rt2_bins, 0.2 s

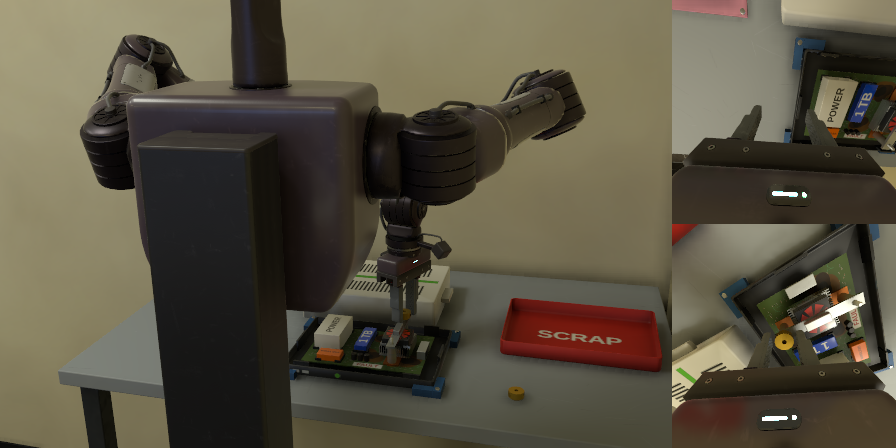R 433 -111 915, 0 0 -100, -92 40 0, 34. L 400 112 938, 0 0 -100, -1 -100 0, 64. Base. Camera -855 -374 1503, 91 28 -30, 28 -96 -3

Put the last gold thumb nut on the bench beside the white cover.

0 128 128 127 129 129 52 176 128 128 128 128 128 128 108 128 128 128
